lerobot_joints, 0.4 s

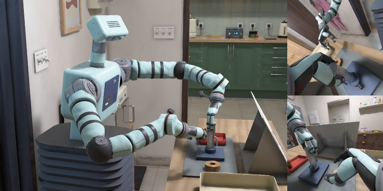R joints 42 58 -37 116 71 -45 81, 506 -95 143, -3 77 -64, 100 8 5, 25, tips 13 13 104, 12 65 105, 5 37 62. L joints 87 46 -72 78 136 -72 -30, 545 53 143, 0 0 -100, 4 100 0, 28, tips 15 -18 104, 19 -59 106, 3 -59 105. Torso joints 235. Camera 726 -1706 729, -26 93 -24, 96 26 -1
{"right_j1.pos": 42.0, "right_j2.pos": 57.5, "right_j3.pos": -36.9, "right_j4.pos": 116.1, "right_j5.pos": 71.2, "right_j6.pos": -45.2, "right_j7.pos": 81.4, "right_grip.pos": 31, "right_thumb_x.pos": 13.1, "right_thumb_y.pos": 13.3, "right_thumb_z.pos": 104.3, "right_index_x.pos": 12.5, "right_index_y.pos": 65.5, "right_index_z.pos": 105.3, "right_middle_x.pos": 5.1, "right_middle_y.pos": 36.6, "right_middle_z.pos": 62.0, "left_j1.pos": 86.9, "left_j2.pos": 45.8, "left_j3.pos": -72.3, "left_j4.pos": 78.1, "left_j5.pos": 136.3, "left_j6.pos": -71.5, "left_j7.pos": -30.4, "left_grip.pos": 35, "left_thumb_x.pos": 14.5, "left_thumb_y.pos": -18.5, "left_thumb_z.pos": 104.3, "left_index_x.pos": 18.7, "left_index_y.pos": -59.5, "left_index_z.pos": 105.5, "left_middle_x.pos": 3.5, "left_middle_y.pos": -59.2, "left_middle_z.pos": 105.1, "t1.pos": 234.8}

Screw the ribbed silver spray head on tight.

{"right_j1.pos": 42.1, "right_j2.pos": 57.4, "right_j3.pos": -37.0, "right_j4.pos": 116.1, "right_j5.pos": 71.2, "right_j6.pos": -45.2, "right_j7.pos": 81.4, "right_grip.pos": 32, "right_thumb_x.pos": 13.2, "right_thumb_y.pos": 14.0, "right_thumb_z.pos": 104.3, "right_index_x.pos": 12.5, "right_index_y.pos": 66.0, "right_index_z.pos": 105.2, "right_middle_x.pos": 4.8, "right_middle_y.pos": 36.8, "right_middle_z.pos": 61.4, "left_j1.pos": 86.8, "left_j2.pos": 40.1, "left_j3.pos": -69.3, "left_j4.pos": 67.2, "left_j5.pos": 146.8, "left_j6.pos": -87.9, "left_j7.pos": -43.3, "left_grip.pos": 17, "left_thumb_x.pos": 13.0, "left_thumb_y.pos": -33.9, "left_thumb_z.pos": 100.3, "left_index_x.pos": 17.5, "left_index_y.pos": -45.6, "left_index_z.pos": 101.6, "left_middle_x.pos": 3.5, "left_middle_y.pos": -52.1, "left_middle_z.pos": 103.1, "t1.pos": 235.0}
